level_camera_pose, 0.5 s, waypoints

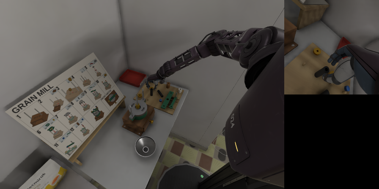R 37 658 654, -3 100 -5, -88 0 48, 30, tips 13 18 105, 20 60 105, 6 61 105, -8 34 56, -18 33 50. Base. Camera 742, -3 74 67, 100 4 0
R509664414497600495412500548030t500500500i500500500m500500500r500500500l500500500 B500500500

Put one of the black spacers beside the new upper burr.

R509669413498600496413500549030
